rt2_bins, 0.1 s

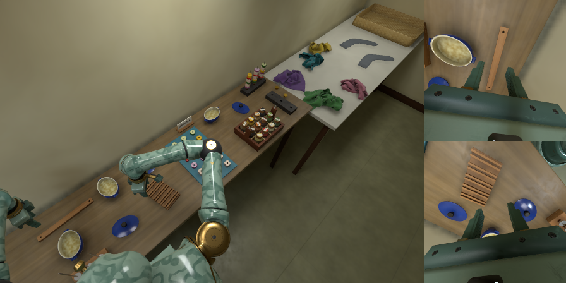R 434 -194 1045, 0 -1 -100, -78 63 -1, 48. L 634 211 1026, -1 1 -100, 100 5 0, 44. Base. Camera -35 -123 1958, 41 -41 -82, -68 -73 2

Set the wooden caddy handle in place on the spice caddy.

0 128 128 128 128 128 128 144 128 128 128 128 128 128 154 128 130 128
